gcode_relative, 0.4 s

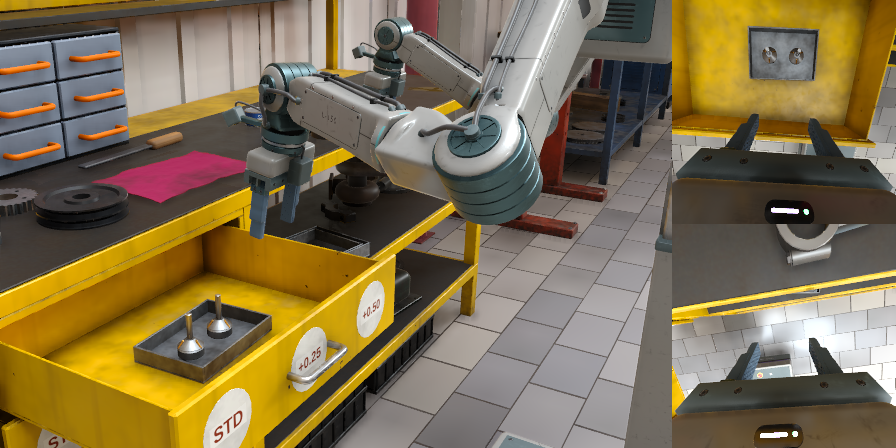R 626 -224 421, 18 -1 -98, -5 -100 0, 68. L 429 454 421, 18 0 -98, 2 -100 1, 69. Camera -220 1315 816, 50 -80 -35, -85 -53 0

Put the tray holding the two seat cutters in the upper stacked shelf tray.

T1 G91 G1 X55.7 Y26.1 Z35.7 A-0.9 B-13.9 C-3.8 S41.1
T2 G91 G1 X57.2 Y47.6 Z-63.6 A0.3 B-12.8 C1.2 S44.1
